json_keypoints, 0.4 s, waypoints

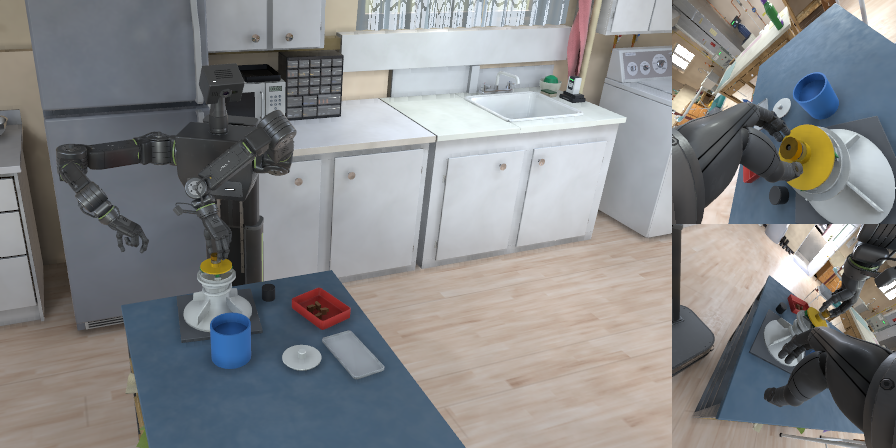R 505 -150 203, 0 0 -100, -17 98 0, 44, tips 13 11 105, 20 68 105, 6 68 105, -8 33 56, -18 33 50. L 518 114 219, 0 0 -100, -63 -78 0, 39, tips 13 -13 104, 20 -65 105, 5 -65 105, -8 -34 56, -18 -33 50. Base. Camera 2196 638 1202, -89 -9 -45, -12 99 4
{"right": {"points": [505.2, -150.3, 322.7, 510.7, -181.8, 202.7, 499.5, -118.7, 202.7], "thumb": [12.6, 11.1, 104.7], "index": [19.8, 67.5, 105.1], "middle": [5.8, 68.0, 105.4], "ring": [-8.4, 33.4, 55.7], "little": [-18.0, 32.8, 49.8]}, "left": {"points": [517.7, 114.1, 339.5, 498.9, 91.0, 219.5, 536.2, 137.4, 219.5], "thumb": [12.6, -13.3, 104.3], "index": [20.1, -65.4, 105.1], "middle": [4.9, -65.3, 105.1], "ring": [-8.5, -33.5, 55.7], "little": [-17.6, -33.2, 50.0]}, "base": [0.0, 0.0, 0.000]}

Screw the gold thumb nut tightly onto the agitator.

{"right": {"points": [505.2, -150.7, 322.6, 510.6, -182.0, 202.6, 499.5, -119.2, 202.6], "thumb": [12.6, 11.5, 104.6], "index": [19.8, 67.6, 105.1], "ring": [-8.4, 33.3, 55.7], "little": [-17.9, 32.9, 49.5]}, "left": {"points": [517.8, 113.9, 335.9, 499.0, 91.1, 216.0, 535.8, 136.8, 215.9], "thumb": [12.6, -14.7, 104.3], "index": [20.1, -64.0, 105.1], "middle": [4.8, -64.4, 105.1], "little": [-17.4, -33.2, 50.2]}, "base": [-0.1, -0.2, 0.000]}
